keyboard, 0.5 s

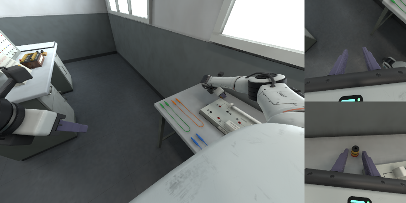R 535 514 595, 76 61 22, 28 0 -96, 46. L -262 308 181, 4 90 42, 100 0 -9, 49. Base. Head -30 45. Camera 552, 0 71 71, 100 0 0

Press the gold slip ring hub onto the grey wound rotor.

R> d18 f15 w6
